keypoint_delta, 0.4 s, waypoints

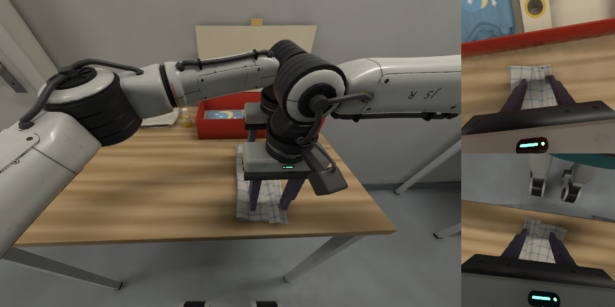R 87 324 180, 1 100 0, -100 1 -3, 61. L 97 323 360, 0 98 21, 100 0 3, 61. Base. Head 0 43. Camera 1168, 0 68 73, 100 0 0

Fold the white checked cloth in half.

R502502499490502500499499500 L497502500492501500501499501 B500500500
